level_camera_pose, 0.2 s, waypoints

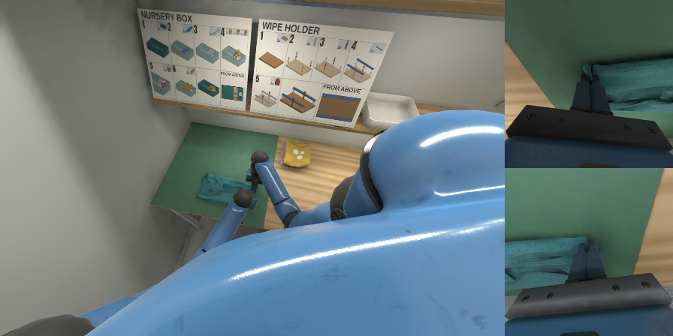R 9 838 352, -11 97 -23, 98 6 -20, 5. L -18 836 277, 8 96 28, -89 -5 45, 6. Base. Camera 856, 0 87 49, 100 0 0
R502710338489597477598506480005 L496709319508596528411495545006 B500500500

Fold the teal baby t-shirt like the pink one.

R501709338489597477598506480006 L495708320508596528411494545006
